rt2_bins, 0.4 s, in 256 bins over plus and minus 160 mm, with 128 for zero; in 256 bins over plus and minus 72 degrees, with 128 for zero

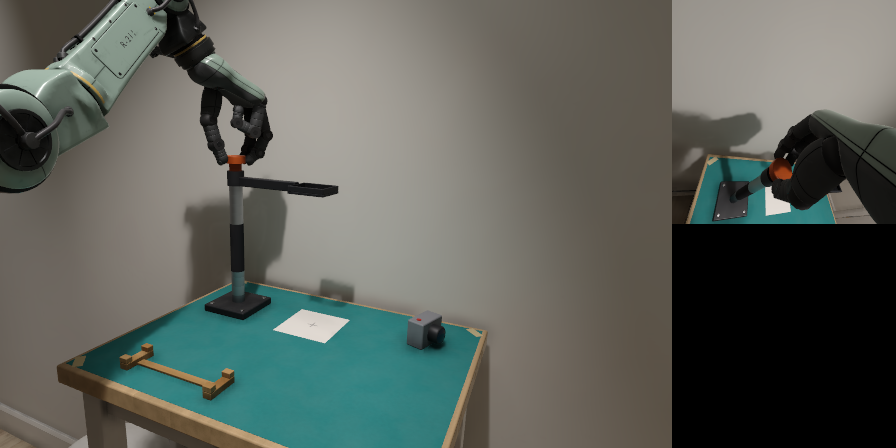R 674 53 289, 0 0 -100, 88 -47 0, 27, tips 16 33 148, 32 78 150, 9 80 150, -13 51 67. Camera 36 -457 347, 88 42 -22, 44 -90 3

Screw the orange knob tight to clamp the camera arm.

0 128 129 128 128 128 98 227 129 129 129 128 128 128 128 128 128 128 128 128
